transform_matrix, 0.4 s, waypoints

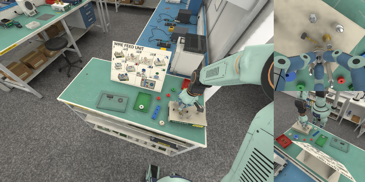R 430 66 915, 0 1 -100, -14 99 1, 16, tips 0 -15 146, 15 7 146, -14 8 146. Base. Camera 41 232 1525, 55 18 -82, 31 -95 0
matrix: -0.991 -0.136 0.001 0.430 -0.136 0.991 0.010 0.066 -0.002 0.010 -1.000 0.915; gripper: 0.016; thumb: 0.000 -0.015 0.146; index: 0.015 0.007 0.146; middle: -0.014 0.008 0.146
base: 0.000 0.000 0.000

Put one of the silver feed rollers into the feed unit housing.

matrix: -0.991 -0.136 0.001 0.430 -0.136 0.991 0.011 0.066 -0.003 0.010 -1.000 0.905; gripper: 0.002; thumb: 0.000 -0.009 0.142; index: 0.004 0.003 0.140; middle: -0.004 0.002 0.140
